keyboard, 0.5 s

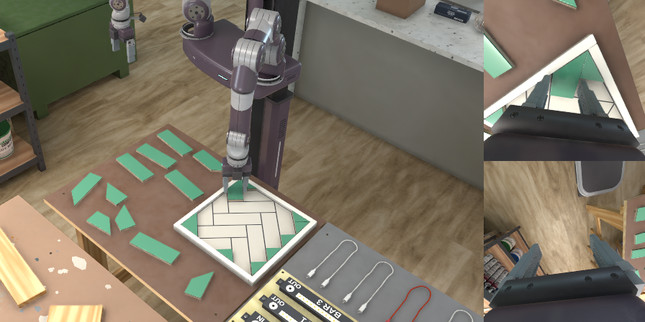R -396 1167 1925, -1 100 0, 68 1 -73, 94. L 55 1341 1376, 0 100 1, 100 0 8, 55. Base. Camera 1382, 4 66 75, 100 -6 0

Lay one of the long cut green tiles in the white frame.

L> a12 r18 w21 e18 z11
